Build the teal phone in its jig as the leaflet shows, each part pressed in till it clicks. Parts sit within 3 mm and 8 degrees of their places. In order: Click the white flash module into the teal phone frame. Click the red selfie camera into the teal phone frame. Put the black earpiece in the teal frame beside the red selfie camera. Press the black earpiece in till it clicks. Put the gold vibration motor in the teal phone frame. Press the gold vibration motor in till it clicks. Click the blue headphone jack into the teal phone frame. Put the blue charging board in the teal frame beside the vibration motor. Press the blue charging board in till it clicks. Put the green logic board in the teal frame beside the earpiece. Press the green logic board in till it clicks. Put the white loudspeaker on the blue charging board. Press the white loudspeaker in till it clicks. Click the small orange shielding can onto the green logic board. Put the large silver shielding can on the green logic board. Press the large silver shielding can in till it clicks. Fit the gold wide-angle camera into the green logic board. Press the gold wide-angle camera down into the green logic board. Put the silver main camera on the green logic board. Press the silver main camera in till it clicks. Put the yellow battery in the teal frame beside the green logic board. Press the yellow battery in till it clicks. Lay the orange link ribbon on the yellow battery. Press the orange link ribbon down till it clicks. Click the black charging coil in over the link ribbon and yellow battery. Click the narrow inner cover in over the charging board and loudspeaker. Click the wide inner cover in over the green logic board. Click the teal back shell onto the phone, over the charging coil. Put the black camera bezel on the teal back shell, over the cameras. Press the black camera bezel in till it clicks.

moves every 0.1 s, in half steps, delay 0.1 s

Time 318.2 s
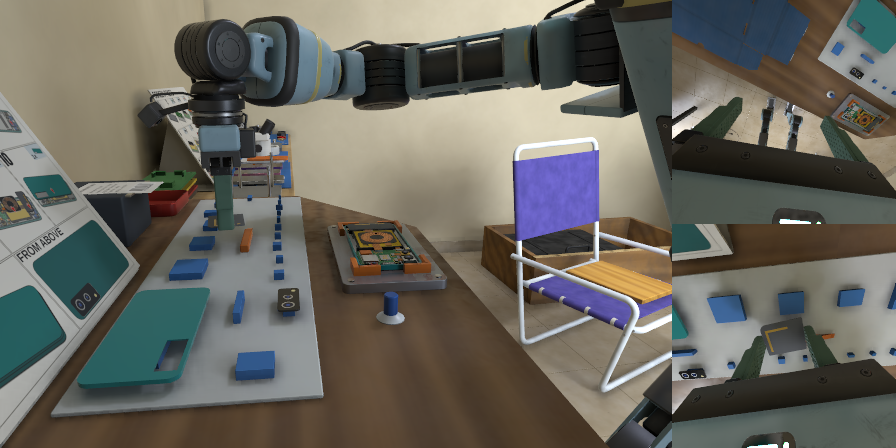C517 R463546404499600500477500597055e520500457 L524488308500600500466500594110e573463257

R574498472500506500500
R574498474500506500500
R574498472500506498500
R572498470498506498500
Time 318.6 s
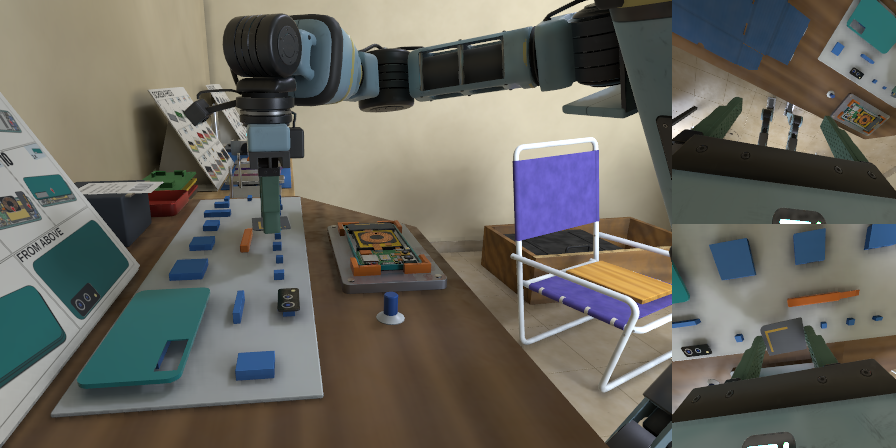C517 R479545398499600500482499598055e523501462 L524488308500600500466500594110e573463257

R570498472498504498500
R572498474500504498500e500498500
R574500472500506498500
R572500472500506500500
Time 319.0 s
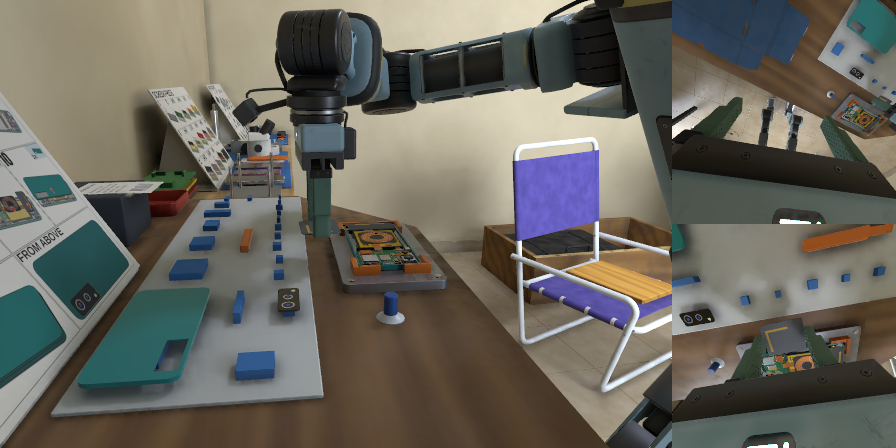C517 R497545391500600500486500599055e524502463 L524488308500600500466500594110e573463257

R562504477500504500500
R548510480
R533518487500502498500
R519520492
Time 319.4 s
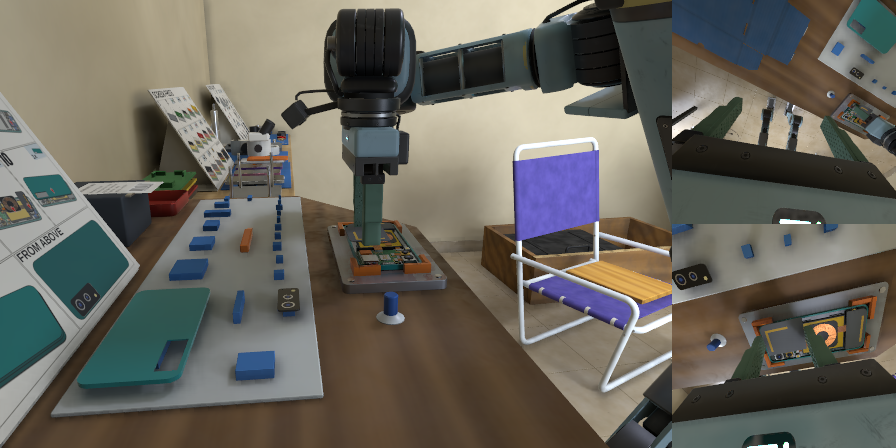C517 R511546386499600500489500599055e523504461 L524487308500600500466500594110e573463257

R508518497
R502514500
R500508500
hold
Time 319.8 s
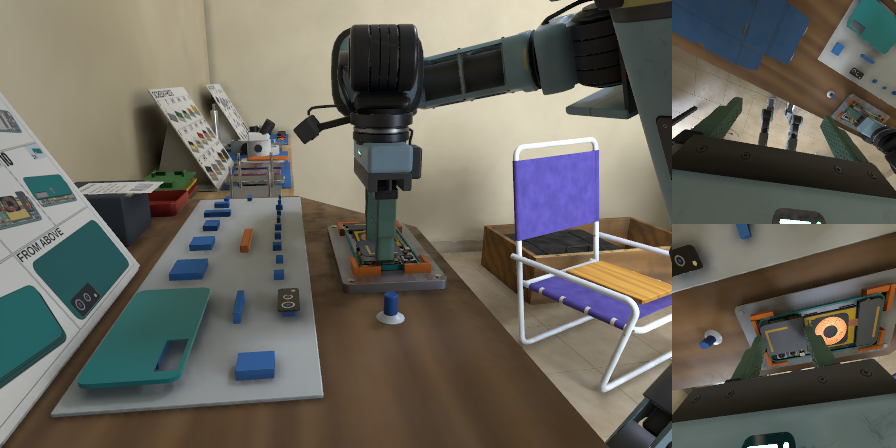C517 R514550385500600500490500600055e523506461 L524488308500600500466500594110e573463257

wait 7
R498502500
hold
R500504500
hold
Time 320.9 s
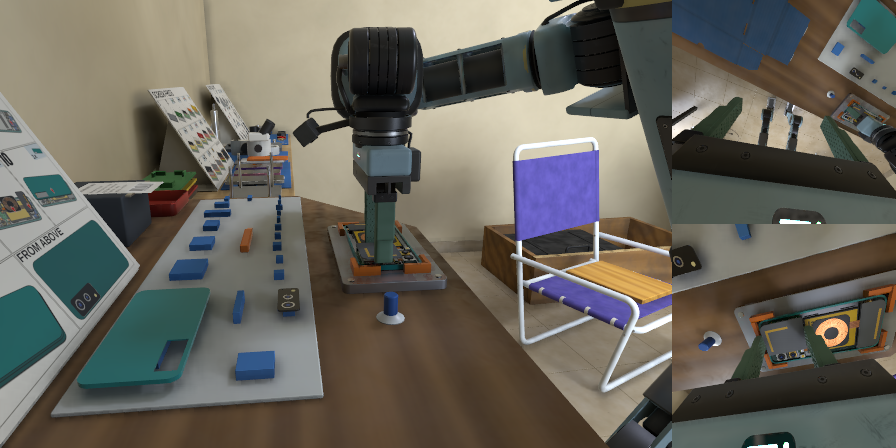C517 R513550385500600500490500600055e523506461 L524488308500600500466500594110e573463257

R500502500
R500502500
R500502500500502500500
hold
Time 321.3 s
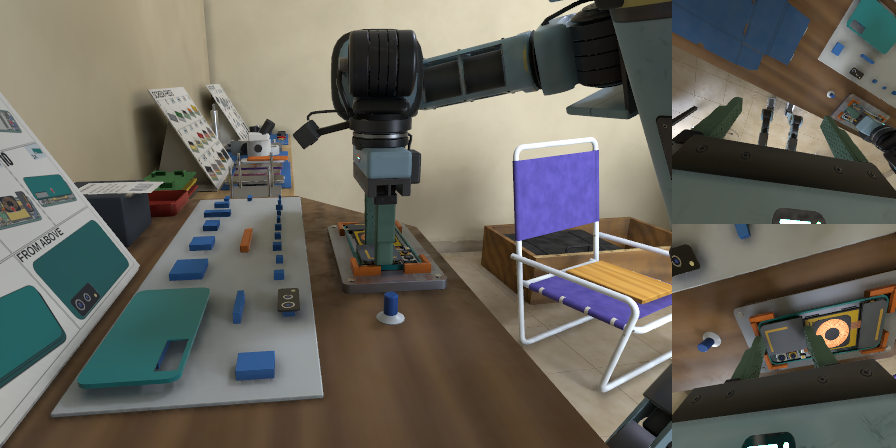C517 R513551385500600500490500600055e523506461 L524488308500600500466500594110e573463257

hold
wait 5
R500500500500500500514
R500500500500500500506
hold
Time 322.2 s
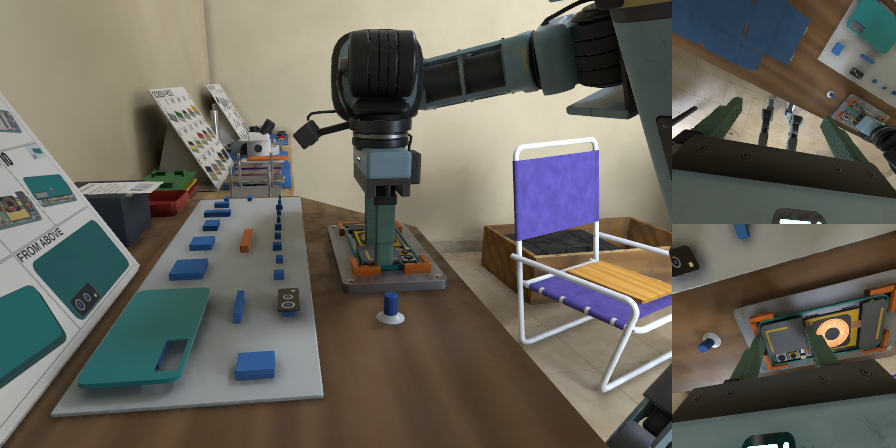C517 R513551385500600500491500600064e524506461 L524488308500600500466500594110e573463257

hold
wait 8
R500498500
R500496500
R500494500
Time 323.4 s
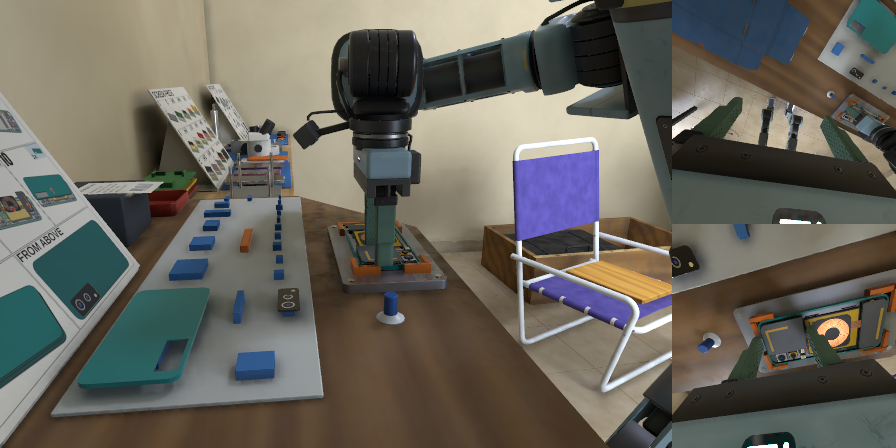C517 R513551385500600500491500600061e523506461 L524488308500600500466500594110e573463257

hold
R500496500
hold
hold
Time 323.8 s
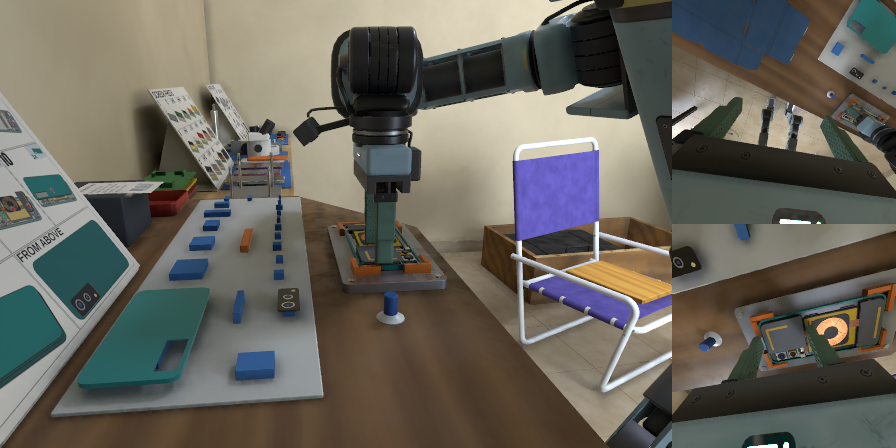C517 R513550385500600500491500600061e523506461 L524488308500600500466500594110e573463257

R500500500500500500460
R500500500500500500460
R500500500500500500460
R500500500500500500467
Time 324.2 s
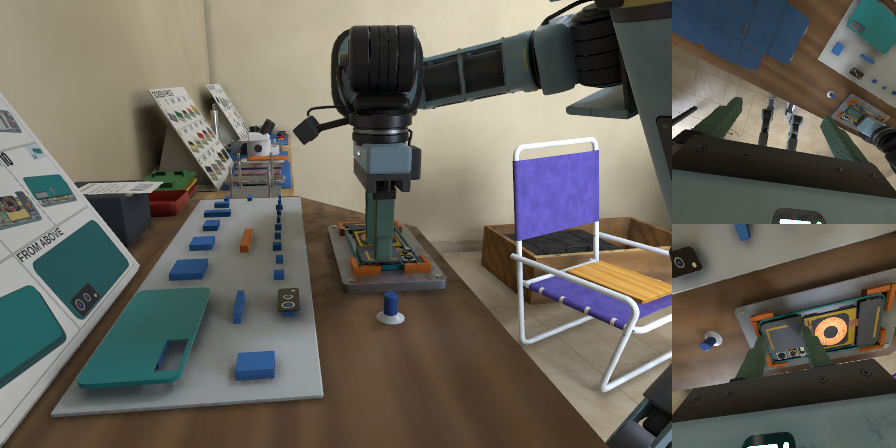C517 R513550385500600500491500600047e523506461 L524488308500600500466500594110e573463257

hold
hold
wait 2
R500502500
hold
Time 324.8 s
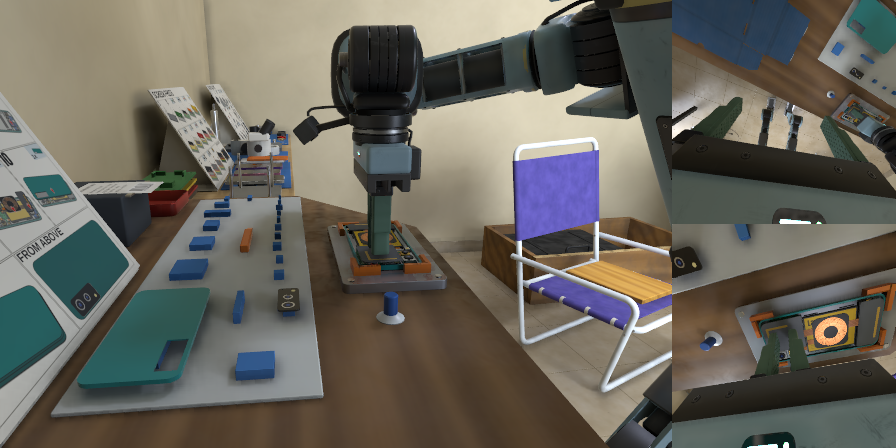C517 R513550385500600500491500600014e523506461 L524488308500600500466500594110e573463257

R500502500
R500504502
hold
R500502500
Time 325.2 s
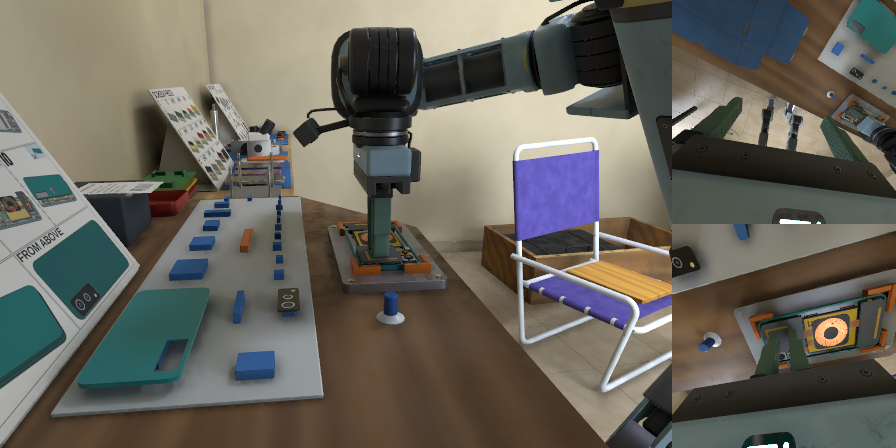C517 R513550385500600500491500600014e524506461 L524488308500600500466500594110e573463257

hold
hold
R500502500
hold
R500502500
hold
R500504500
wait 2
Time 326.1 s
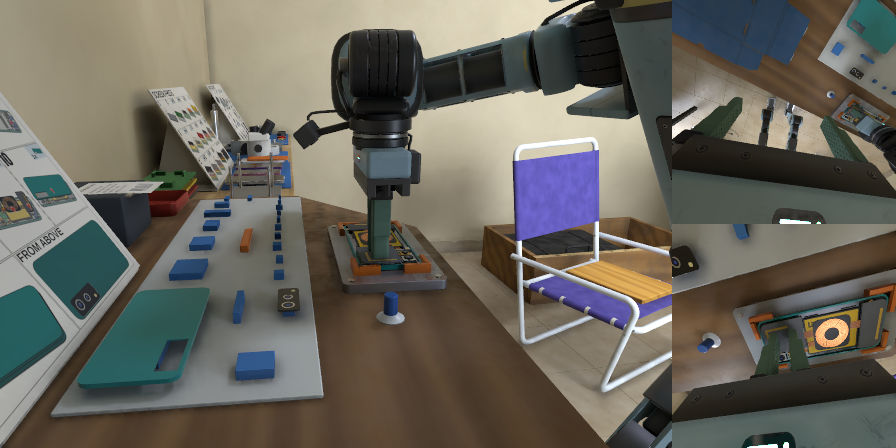C517 R513551385500600500491500600014e524506461 L524487308500600500466500594110e573463257

R500504500
hold
hold
R500506500
hold
hold
R500508500
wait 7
R500502500
R500496500
R500482498500498500500
R496470496500496500500
R489470491500492500500
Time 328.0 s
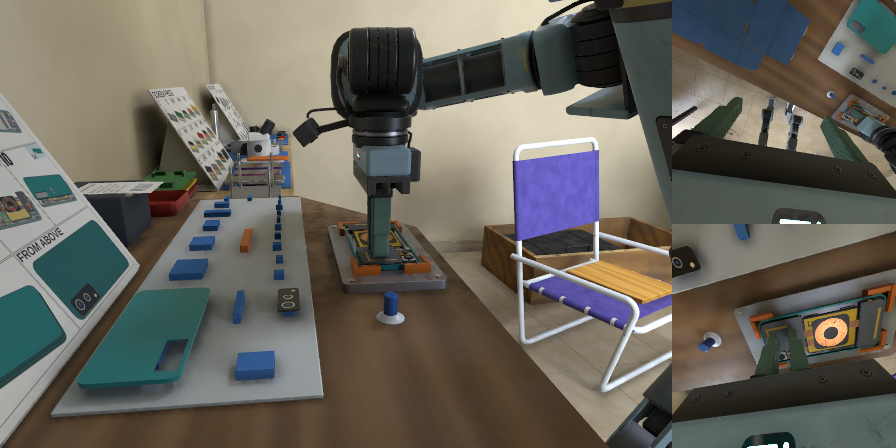C517 R513549385500600500491500600014e523506461 L524488308500600500466500594110e573463257

R483476487500486500540
R474486480500478500540
R466494477500472500540e486490473
R464500475500470500540
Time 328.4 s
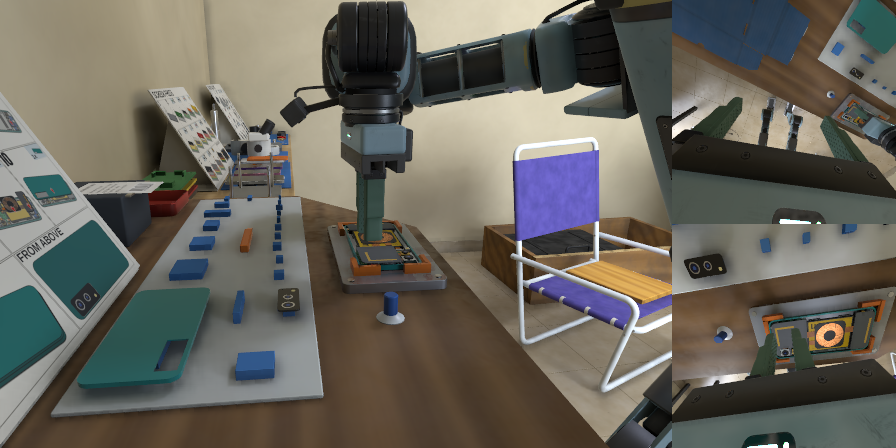C517 R510544382500600500480500598030e521504457 L524487308500600500466500594110e573463257

R464500473500470502540
R466502473500470502530
R466502473500470500500
R464502473500470500500
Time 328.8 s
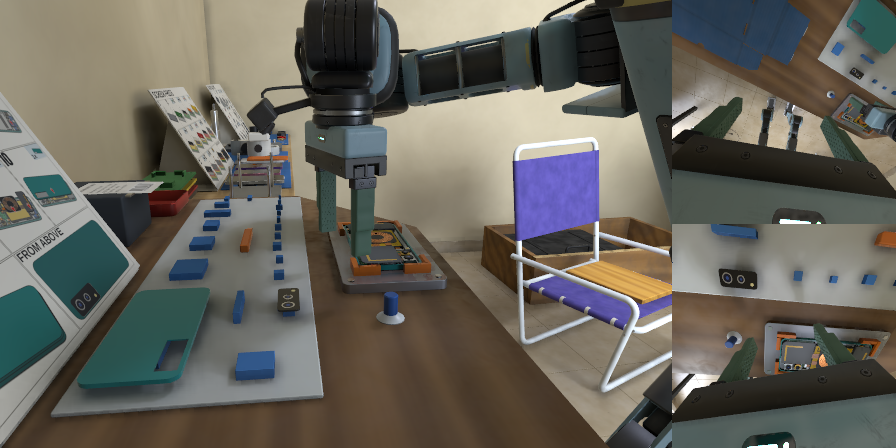C517 R502544376500600500458500591087e518503450 L524488308500600500466500594110e573463257

R464500473500470502500
R464500473500470502500
R464502473500470500500
R464502473500470500500
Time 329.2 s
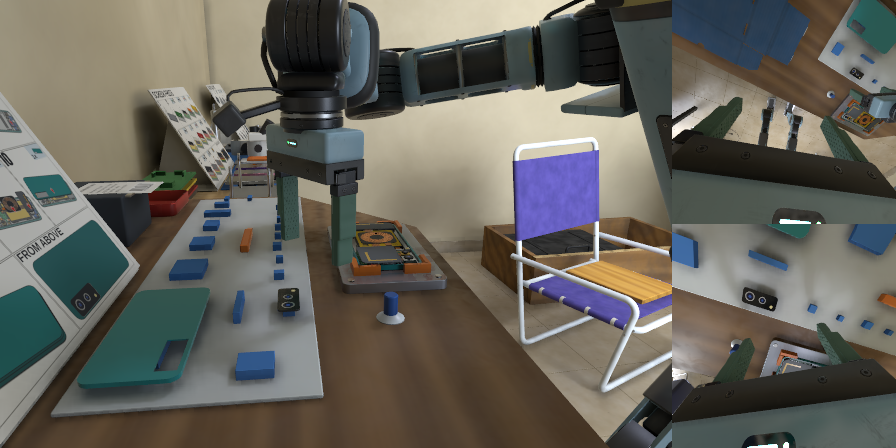C517 R495544371500600500440499580088e515502443 L524488308500600500466500594110e573463257

R464500473498470500500
R464500473498470500500
R464502473500470502500
R464502475500470502500
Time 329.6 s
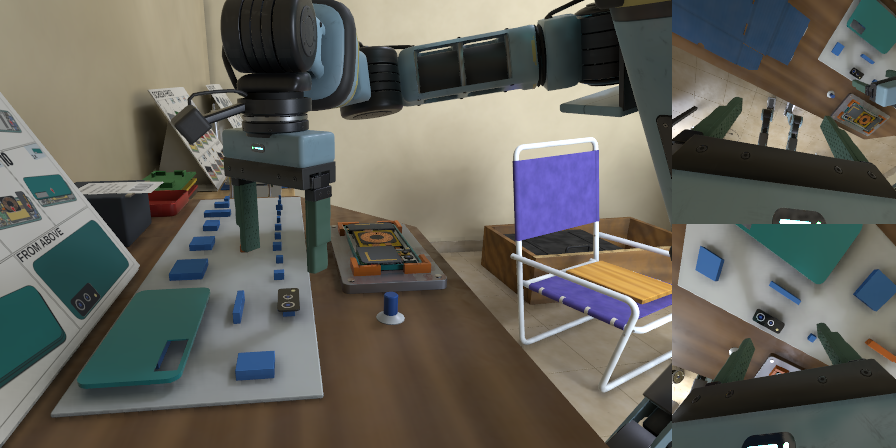C517 R485544364500600500421501562088e513502435 L524487308500600500466500594110e573463257

R466500475500470500500
R466500473500470500500
R465500471500470502500e495484460
R464500473500470502500
